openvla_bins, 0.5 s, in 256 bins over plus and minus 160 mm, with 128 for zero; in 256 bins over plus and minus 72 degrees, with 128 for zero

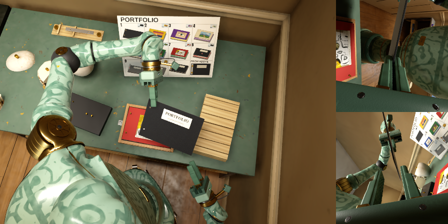R 88 202 1041, -44 -90 -8, 26 -21 94, 30. L -50 -33 1026, 6 97 24, -26 25 -93, 3. Base. Camera 2019, 0 -29 -96

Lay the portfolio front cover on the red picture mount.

125 120 127 128 128 128 71 123 131 131 126 128 128 1 128 128 128
